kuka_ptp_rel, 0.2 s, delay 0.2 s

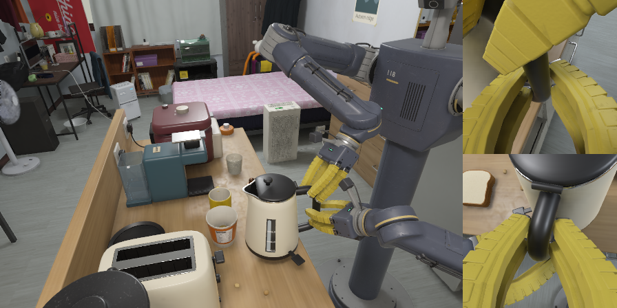R joints 109 -2 -111 113 -150 93 112, 551 127 217, 67 7 -74, -18 -95 -26, 21. L joints 34 48 -37 115 -102 65 -56, 530 130 144, 17 -87 -47, -98 -21 3, 18. Camera 975 605 723, -33 -79 -52, -91 41 -5

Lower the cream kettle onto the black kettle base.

R: PTP_REL {A1 1.89, A2 5.64, A3 2.15, A4 1.67, A5 3.47, A6 -4.70, A7 -6.38}
R: GRIP(2.8)
L: PTP_REL {A1 3.66, A2 -2.33, A3 -0.35, A4 3.53, A5 -9.37, A6 1.76, A7 12.43}
L: GRIP(0.0)
